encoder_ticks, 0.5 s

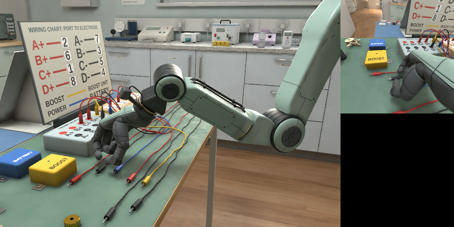R joints -34 15 106 -19 -85 69, 608 309 742, 17 43 -89, 87 -48 -7, 13, tips 22 33 128, 23 79 130, 8 52 89, -13 49 80. Torso joints 463. Base. Camera 235 881 1084, 31 -90 -30, -94 -33 1
1656,2218,3260,1827,1085,2832,13,22,33,128,23,79,130,8,52,89,-13,49,80,463,0,0,2048

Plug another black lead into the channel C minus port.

1651,2211,3235,1813,1109,2861,14,21,32,128,23,79,130,8,52,89,-13,48,79,463,0,0,2048
